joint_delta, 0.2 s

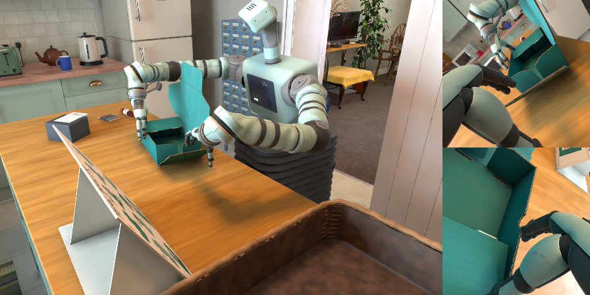R joints 96 39 -61 69 120 -93 11, 609 -56 75, -9 -22 -97, 39 89 -24, 81, tips 13 -10 103, 17 81 106, 4 89 106. L joints 63 67 -23 70 161 -111 -25, 552 309 115, -6 -33 -94, -16 94 -32, 81, tips 12 10 103, 18 -89 104, 3 -90 106. Torso joints 175. Base. Camera 912 1093 522, -44 -80 -41, -88 48 -1

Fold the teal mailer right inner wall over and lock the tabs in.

R493503504504498506492487t498505502i500499500m500500500 L427494530541469555460500t500500500i500500500m500500500
